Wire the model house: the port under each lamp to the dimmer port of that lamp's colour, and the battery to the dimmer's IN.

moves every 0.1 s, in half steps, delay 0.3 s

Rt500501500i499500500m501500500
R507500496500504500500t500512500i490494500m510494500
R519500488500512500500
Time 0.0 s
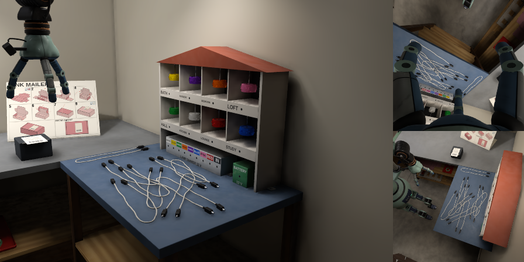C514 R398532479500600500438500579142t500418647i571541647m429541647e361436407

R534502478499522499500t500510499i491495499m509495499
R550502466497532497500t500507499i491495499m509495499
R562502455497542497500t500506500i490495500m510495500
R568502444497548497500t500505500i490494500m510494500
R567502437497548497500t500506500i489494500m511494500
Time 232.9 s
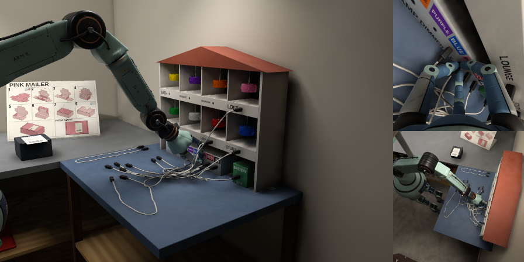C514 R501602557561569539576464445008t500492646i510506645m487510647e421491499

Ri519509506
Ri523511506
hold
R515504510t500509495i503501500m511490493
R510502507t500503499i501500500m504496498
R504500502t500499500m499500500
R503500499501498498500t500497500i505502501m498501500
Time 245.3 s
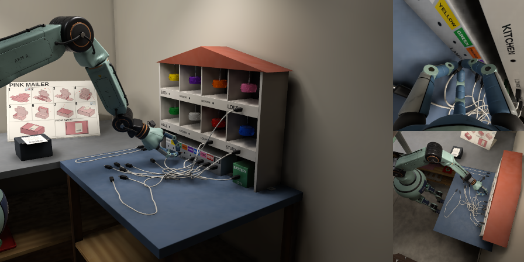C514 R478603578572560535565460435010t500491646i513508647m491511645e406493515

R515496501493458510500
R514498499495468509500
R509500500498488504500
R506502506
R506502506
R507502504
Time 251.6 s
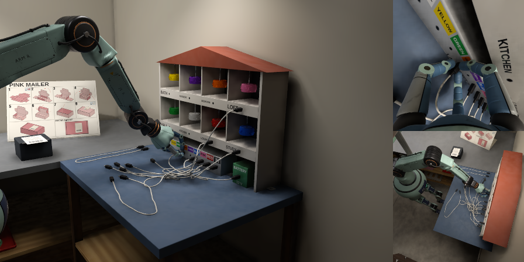C514 R483603581560565546579461452014t500484647i510505643m484508645e412493511

R476494480505496491500
R471490478505488491500i499499500m503497498
R475488480505472496500t500497500i494497499m499501500
R484486482502458501500m497503502
R488488484498452504500m496504502
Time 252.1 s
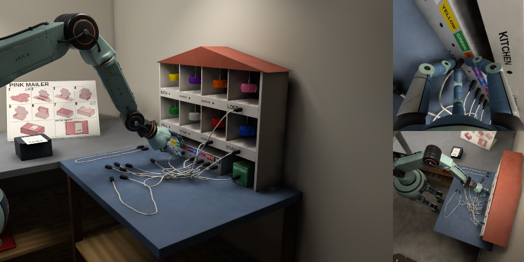C514 R480602577562560550578459452021t500484647i522512647m488505644e411489509

R490490485496448503500m497503502
R491490488495446502500m498502501
R493490487495446502500
R493492487496444503500
R491492486496440503500
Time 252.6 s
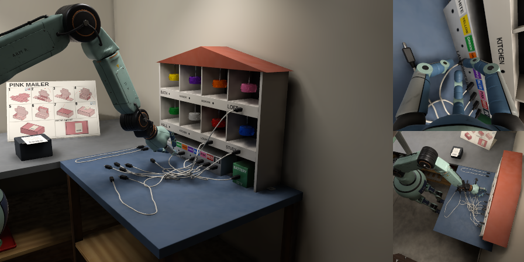C514 R474598574537561571591460487021t500481647i516509646m485508646e418485499

R491494486496438500500
R490496485496436500500i501500500
R489502483497434501500
R489510483497436501500
R486522483498446499500
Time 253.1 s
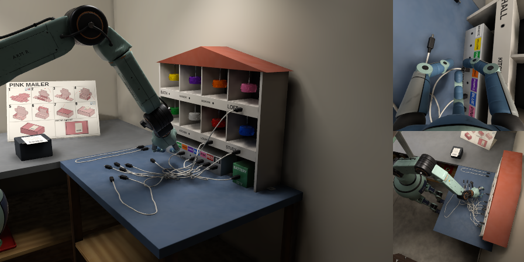C514 R470596570491564576582461542021t500481647i516509646m484509646e426491492

R486526483500462500500
R491518491500478500500
hold
hold
hold
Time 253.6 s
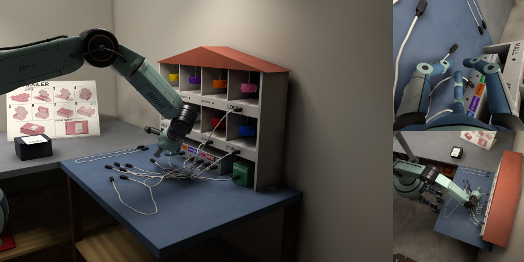C514 R466600566461564566558462572022t500481647i517509646m484509646e432505492

hold
R500498500
Re496504498
R500498500e493510496
Re489514494
Re488514493
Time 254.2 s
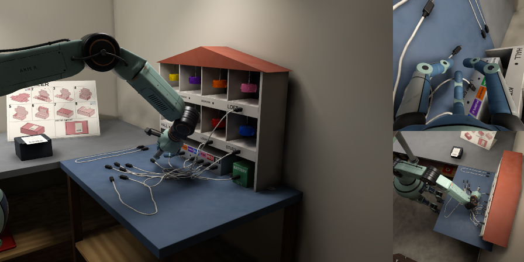C514 R466601566460565565557462573022t500481647i517509646m484509646e432505492

Re488518493
Re488520493
Re488520493
Re488520493
Re489518494
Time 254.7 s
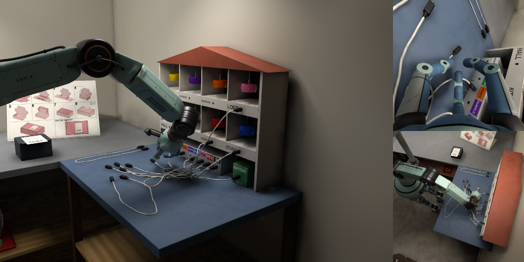C514 R466601566460565565557462573022t500481647i517509646m484509646e429510490

R500500500e491516495
Re493514496
R500502500
Re498508499
hold
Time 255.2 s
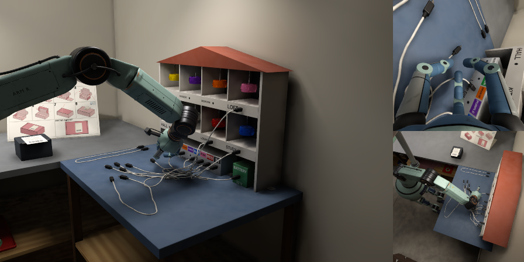C514 R466601566460565565557462573022t500481647i517509646m484509646e426515489

hold
hold
hold
hold
R485502515
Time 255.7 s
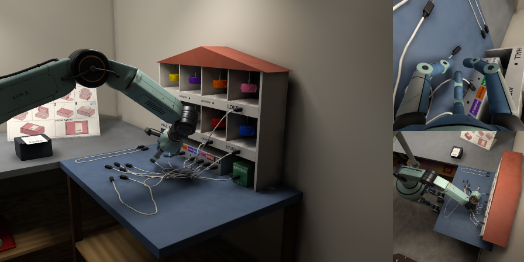C514 R466601566460565565557462573022t500481647i517509646m484509646e426515488

R470506529
R464512537502500501500
R464520537
R475528525499502502500
R489530512
R496528503500500500500
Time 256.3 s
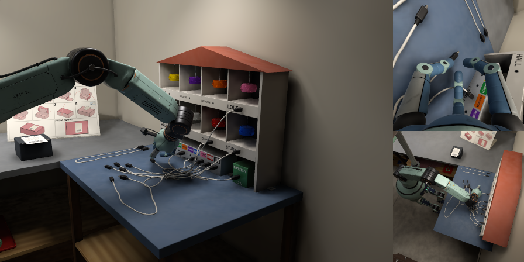C514 R459603573460564566557461573022t500481647i517509646m484509646e423515492

R499524502
R499514502m499500500
hold
Rt500497501
hold
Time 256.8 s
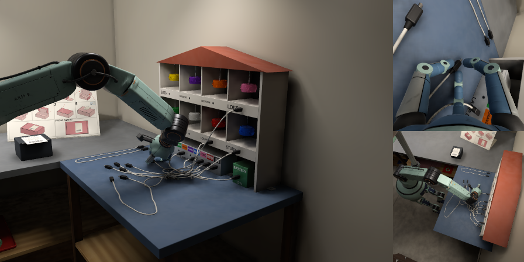C514 R457609575460564565557462573020t500483646i517509646m484509646e423518494

Rt500496501m499500501
hold
Rt500495502
Rm498501501
Rt500507501i497499500m508495500
Rt500521493m519489490
Rt500520493m518489490
Rt500513495i498499500m513488491
Rm510483491
Rt500509496
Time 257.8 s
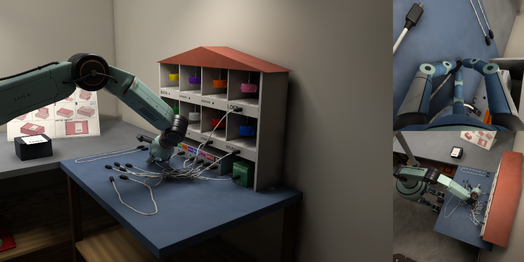C514 R457610575460564565557462573011t500491645i514508646m491512646e424519494

hold
hold
hold
hold
R500486500
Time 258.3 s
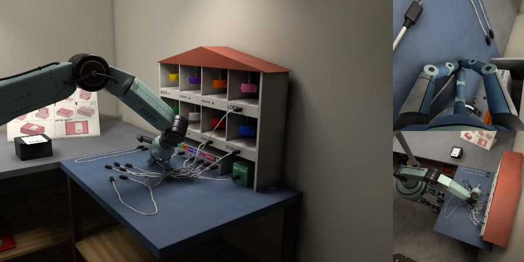C514 R457609575460564565557462573010t500491646i513508646m491512646e424519494

R499470497503504499500
R503452490505514496500
R505442482507528495500
R508428473507544490500
R510420465506556485500
R511424463501560482500
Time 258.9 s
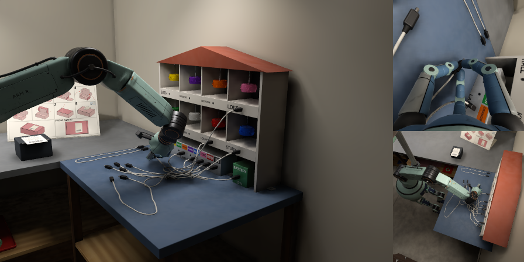C514 R458602574466563570562459567010t500491646i513508646m491511646e420507491

R515432465497560480500
R517440468493556480500
R521444470488552484500
R526444473486552488500
R527448476485548490500
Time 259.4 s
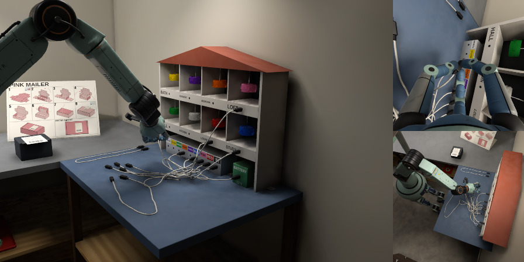C514 R464581564520563575580445525010t500491646i513508646m491511646e401480481

R520462484488536496500
R517472489493526501500
R518476492494522499500
R513480493495518502500
R514476491494520503500
